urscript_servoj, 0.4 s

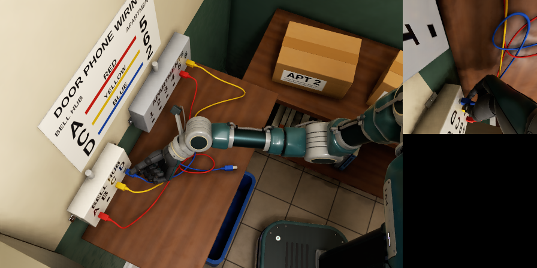R joints 14 9 -5 84 38 -52 147, 649 -109 105, 86 51 -3, -5 2 -100, 0, tips 13 37 124, 16 59 126, 7 45 63, -10 43 56, -22 42 51. Torso joints 902. Base. Camera 413 198 1112, 6 -40 -91, -99 -13 -1
servoj([0.2370, 0.1514, -0.0888, 1.4589, 0.6553, -0.9080, 2.5581])
rq_move(255)
set_thumb([0.013, 0.037, 0.124])
set_index([0.016, 0.059, 0.126])
set_middle([0.007, 0.045, 0.063])
set_ring([-0.010, 0.043, 0.056])
set_little([-0.022, 0.042, 0.051])
set_torso([0.902])
set_base([0.000, 0.000, 0.0000])

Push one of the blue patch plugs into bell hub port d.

servoj([0.2775, 0.1590, -0.0867, 1.4218, 0.6759, -0.9308, 2.5492])
rq_move(254)
set_thumb([0.019, 0.062, 0.113])
set_index([0.021, 0.032, 0.113])
set_base([0.000, 0.000, -0.0001])
